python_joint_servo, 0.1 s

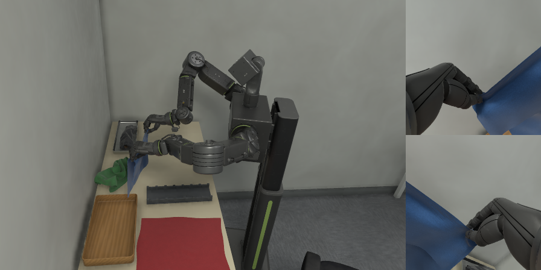R joints 124 11 -124 123 38 -81 127, 518 8 302, 53 1 -85, 85 0 53, 0, tips 12 32 104, 17 42 105, 3 41 105, -11 39 102, -23 40 92. L joints 137 60 -147 138 14 -57 110, 518 218 301, 53 -6 -84, -85 0 -53, 0, tips 13 -32 105, 19 -41 105, 4 -41 105, -10 -38 102, -23 -40 92. Torso joints 735. Base. Camera 194 1237 1069, 4 -85 -52, -99 -9 7
right.servo_j([2.160, 0.199, -2.159, 2.151, 0.662, -1.417, 2.222])
right.gripper.move(0.000)
right.move_thumb(0.012, 0.032, 0.104)
right.move_index(0.017, 0.042, 0.105)
right.move_middle(0.003, 0.041, 0.105)
right.move_ring(-0.011, 0.039, 0.102)
right.move_little(-0.023, 0.040, 0.092)
left.servo_j([2.397, 1.047, -2.570, 2.406, 0.247, -1.003, 1.925])
left.gripper.move(0.000)
left.move_thumb(0.013, -0.032, 0.105)
left.move_index(0.019, -0.041, 0.105)
left.move_middle(0.004, -0.041, 0.105)
left.move_ring(-0.010, -0.038, 0.102)
left.move_little(-0.023, -0.040, 0.092)
torso.move(0.735)
base.move(0.000, 0.000, 0.000)

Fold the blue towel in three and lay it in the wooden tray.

right.servo_j([2.161, 0.209, -2.162, 2.159, 0.655, -1.413, 2.224])
right.move_thumb(0.016, 0.056, 0.092)
right.move_index(0.016, 0.026, 0.097)
right.move_middle(0.004, 0.033, 0.101)
left.servo_j([2.393, 1.034, -2.565, 2.407, 0.253, -1.013, 1.931])
left.move_thumb(0.016, -0.060, 0.091)
left.move_index(0.016, -0.025, 0.098)
left.move_middle(0.004, -0.034, 0.102)
base.move(-0.009, 0.037, 0.106)
